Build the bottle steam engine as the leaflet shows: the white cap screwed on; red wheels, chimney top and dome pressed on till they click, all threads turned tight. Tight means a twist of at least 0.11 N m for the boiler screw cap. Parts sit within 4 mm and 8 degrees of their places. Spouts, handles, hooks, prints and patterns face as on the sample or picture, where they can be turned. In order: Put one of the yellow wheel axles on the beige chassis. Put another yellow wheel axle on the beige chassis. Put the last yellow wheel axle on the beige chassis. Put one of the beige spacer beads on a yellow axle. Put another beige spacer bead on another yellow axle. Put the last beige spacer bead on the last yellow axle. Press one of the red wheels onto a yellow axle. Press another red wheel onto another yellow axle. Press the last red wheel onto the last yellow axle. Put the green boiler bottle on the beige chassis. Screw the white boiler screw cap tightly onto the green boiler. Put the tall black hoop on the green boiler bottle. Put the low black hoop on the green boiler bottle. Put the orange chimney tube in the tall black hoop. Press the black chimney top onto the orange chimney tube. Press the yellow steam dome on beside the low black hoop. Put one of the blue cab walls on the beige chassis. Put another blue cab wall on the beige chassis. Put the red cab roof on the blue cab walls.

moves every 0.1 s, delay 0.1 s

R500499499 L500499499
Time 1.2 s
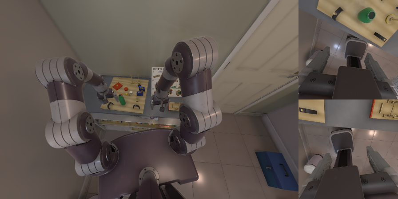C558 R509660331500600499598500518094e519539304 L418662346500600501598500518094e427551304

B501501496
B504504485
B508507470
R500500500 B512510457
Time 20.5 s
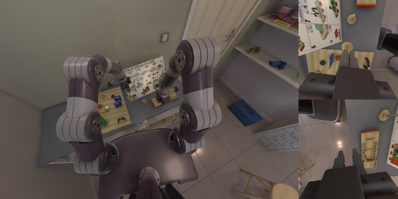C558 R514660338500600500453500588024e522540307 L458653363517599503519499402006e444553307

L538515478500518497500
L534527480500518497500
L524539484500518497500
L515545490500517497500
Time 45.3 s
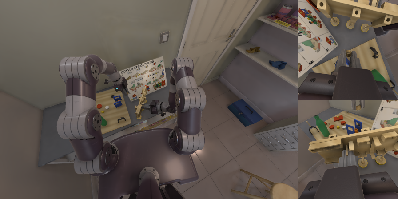C559 R479670337413543526528500596004e529578339 L449655359525597493473500404015e437555310

hold
hold
hold
R500508499
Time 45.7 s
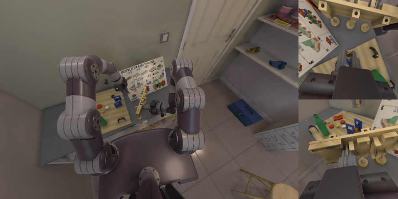C559 R479671337413543526528500596004e529579340 L449655359525597493473500404015e437555310

R500517499 L502500498
R501522499 L510505496501500502500
R501523499 L520510494501500505500
R501523499 L531514490502500508500
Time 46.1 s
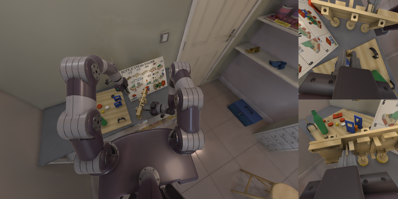C559 R479677337413543526528500596004e529586342 L451656359524597494473500404015e438555310

R501523499 L537517488503500511500
R501522499 L539520488504500512500
R501520499 L536521489504500511500
R500515499500501500500 L525521491502500508500
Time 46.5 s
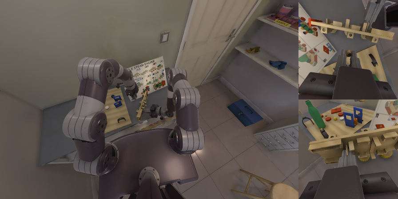C559 R479689337413542526528500596004e529600344 L468665354506600498473500404015e455558309

R500509499 L513519495501500505500
R499504499 L505511498
L501503499501500500500
hold
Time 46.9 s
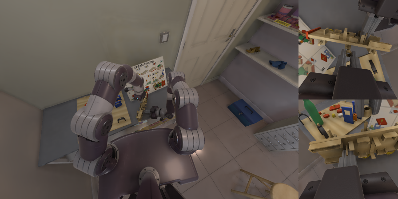C559 R479693337413542526529500596004e528603344 L474671352499600500473499404015e459561311

hold
hold
L499501499
L498503499501500500500
